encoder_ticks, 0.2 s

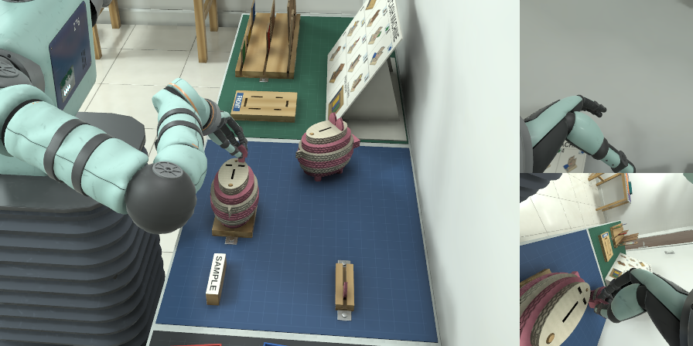R joints 75 44 -81 131 49 -67 36, 377 16 156, 52 -2 -85, 3 100 0, 3, tips 13 32 104, 18 47 105, 4 47 105. L joints 17 90 23 112 121 -54 78, 459 309 516, 29 -85 -44, -95 -25 -17, 81, tips 13 10 103, 18 -89 104, 3 -89 105. Torso joints 281. Base. Camera 520 -980 877, -8 79 -61, 100 9 -2
2897,2549,1126,3537,2608,1286,2462,3,13,32,104,18,47,105,4,47,105,2245,3069,2307,3321,3428,1437,2930,81,13,10,103,18,-89,104,3,-89,105,281,0,0,2048

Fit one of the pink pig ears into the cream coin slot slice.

2891,2545,1121,3532,2598,1299,2448,0,13,36,104,18,45,104,4,46,104,2245,3069,2307,3321,3428,1437,2930,81,13,10,103,18,-89,104,3,-89,105,281,0,0,2048
